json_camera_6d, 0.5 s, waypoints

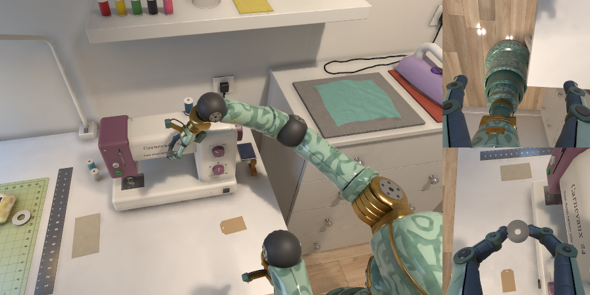R -127 15 802, -61 62 50, -18 -72 67, 13, tips 0 -11 96, 0 13 97. L 106 296 682, 0 68 73, -19 -72 67, 83, tips 0 50 96, 0 -49 97. Camera 922, 0 -68 -73
{"right": {"position": [-0.127, 0.015, 0.802], "rotation": [-0.772, -0.319, -0.549, -0.181, -0.719, 0.671], "gripper": 0.013, "thumb": [0.000, -0.011, 0.096], "index": [0.000, 0.013, 0.097]}, "left": {"position": [0.106, 0.296, 0.682], "rotation": [-0.982, 0.139, -0.131, -0.191, -0.719, 0.668], "gripper": 0.083, "thumb": [0.000, 0.050, 0.096], "index": [0.000, -0.049, 0.097]}}

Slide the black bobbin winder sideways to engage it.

{"right": {"position": [-0.056, -0.067, 0.844], "rotation": [-0.773, -0.320, -0.549, -0.180, -0.719, 0.672], "gripper": 0.000, "thumb": [0.000, 0.017, 0.074], "index": [0.000, -0.025, 0.060]}, "left": {"position": [0.106, 0.296, 0.682], "rotation": [-0.982, 0.139, -0.130, -0.190, -0.719, 0.668], "gripper": 0.083, "thumb": [0.000, 0.050, 0.096], "index": [0.000, -0.049, 0.097]}}
